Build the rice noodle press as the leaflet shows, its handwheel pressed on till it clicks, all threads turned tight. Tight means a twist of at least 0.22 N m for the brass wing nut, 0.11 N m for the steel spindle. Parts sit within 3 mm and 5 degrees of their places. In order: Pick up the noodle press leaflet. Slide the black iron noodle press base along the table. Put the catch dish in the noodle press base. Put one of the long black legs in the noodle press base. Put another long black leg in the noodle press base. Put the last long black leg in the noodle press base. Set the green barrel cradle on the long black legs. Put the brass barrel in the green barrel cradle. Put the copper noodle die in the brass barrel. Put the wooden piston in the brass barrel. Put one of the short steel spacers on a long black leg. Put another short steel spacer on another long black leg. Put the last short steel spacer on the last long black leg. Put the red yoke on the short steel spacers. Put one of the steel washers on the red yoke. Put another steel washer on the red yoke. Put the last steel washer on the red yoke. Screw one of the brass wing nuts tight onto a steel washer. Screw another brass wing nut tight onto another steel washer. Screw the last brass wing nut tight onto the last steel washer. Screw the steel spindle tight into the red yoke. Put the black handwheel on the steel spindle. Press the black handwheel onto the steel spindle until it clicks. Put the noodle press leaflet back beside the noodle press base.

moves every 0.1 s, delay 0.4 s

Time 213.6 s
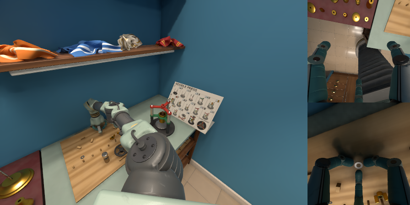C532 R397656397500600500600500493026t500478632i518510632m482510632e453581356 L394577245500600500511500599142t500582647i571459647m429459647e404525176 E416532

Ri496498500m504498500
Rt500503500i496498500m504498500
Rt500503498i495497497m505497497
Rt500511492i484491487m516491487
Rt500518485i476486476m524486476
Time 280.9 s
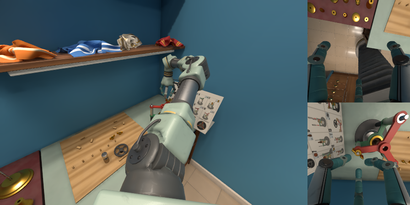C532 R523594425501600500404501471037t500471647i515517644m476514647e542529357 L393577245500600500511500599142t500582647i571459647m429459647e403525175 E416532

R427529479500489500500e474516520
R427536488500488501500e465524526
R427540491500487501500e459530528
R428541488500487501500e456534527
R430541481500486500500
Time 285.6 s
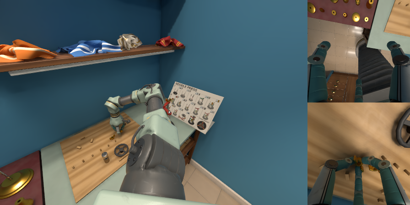C532 R436648387500600500430500429016t500484645i514509646m487507645e501563372 L393577245500600500511500599142t500582647i571459647m429459647e403525175 E416532

R524482499500499500500
R542470500500492500500
R552463500500482500500
R558459500500467500500e546450490
R557460500500454500500e543455487
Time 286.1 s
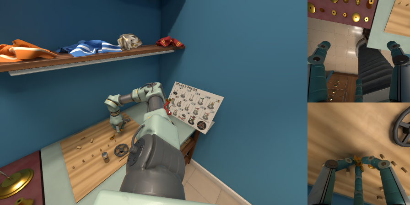C532 R437646387500600500430500429016t500484645i514509646m487507645e502562372 L393577245500600500511500599142t500582647i571459647m429459647e404525175 E416532

R552463500499445500500
R548466500499442500500
R544469500500441500500
R541471499500440500500i488491493m510496495
R539473499500440500500
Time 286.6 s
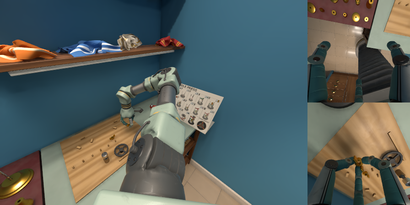C532 R459631388500600500462500407016t500484645i514508646m487507645e518543369 L393577245500600500511500599142t500582647i571459647m429459647e403525175 E416532

R538473499500440499500e524478482
R537474500500441500500
R536475500500441500500
R535476500500441500500
R534477499500440500500
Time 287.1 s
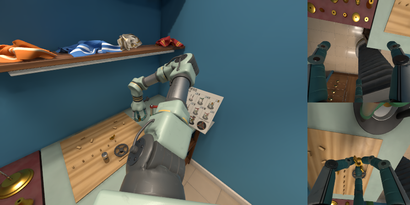C532 R477618388500600500546500411016t500484645i514508646m487507645e532528361 L393577245500600500511500599142t500582647i571459647m429459647e403525175 E416532

R534477499500440500500e520488481
R535477500500440500500e520490481
R535477500500440500500e520491481
R535478500500440499500e518491481
R535479500500440500500
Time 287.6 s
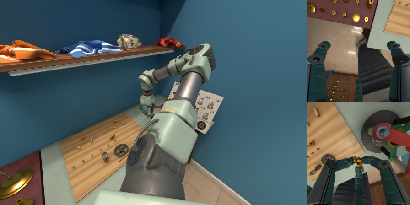C532 R491609388500600500597500477016t500484645i514508646m487507645e543519352 L393577245500600500511500599142t500582647i571459647m429459647e403525175 E416532

R535480499500441500500
R536481500500441500500
R537482499500442500500
R538486500500446500500
R537491500500455500500
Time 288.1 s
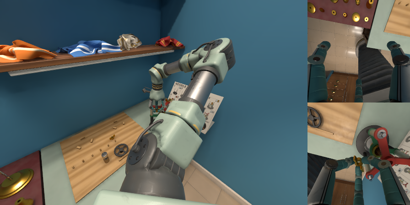C532 R506600389500600500580500560016t500484645i514508646m487507645e552515343 L393577245500600500511500599142t500582647i571459647m429459647e403525175 E416532

R530501500500470500500
R520508499
R510509499
hold
hold
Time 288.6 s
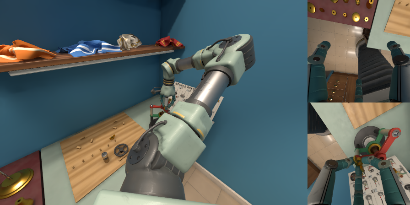C532 R521594389500600500517500599016t500484645i514508646m487507645e559512335 L393577245500600500511500599142t500582647i571459647m429459647e403525176 E416532

hold
hold
R501499498
R502502498
R502504499
R501505499
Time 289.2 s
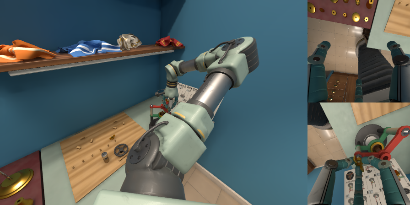C532 R524597389500600500509500600016t500484645i514508646m487507645e561514333 L393577245500600500511500599142t500582647i571459647m429459647e403525176 E416532

R501505499
R501504499
R501504499
R501505499
R501505498
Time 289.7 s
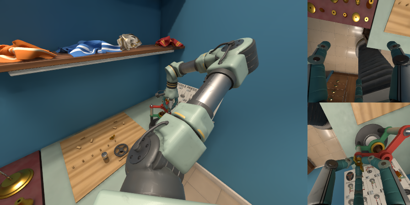C532 R525599389500600500509500600016t500484645i514508646m487507645e561514334 L393577245500600500511500599142t500582647i571459647m429459647e403525176 E416532

R501505498
R500504498
Rt501507497i489492493m508496496
R501498499t501508496i487491492m509495495
R501498499t501508496
